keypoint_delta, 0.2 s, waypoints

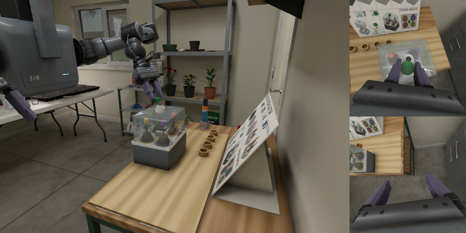R -351 150 380, 49 87 3, -22 15 -96, 94. L -77 171 763, 42 81 -40, -69 -1 -72, 35. Base. Camera 436, 0 32 95, 100 0 0

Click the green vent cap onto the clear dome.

R500500500 L512504485509499507495499492 B500500500
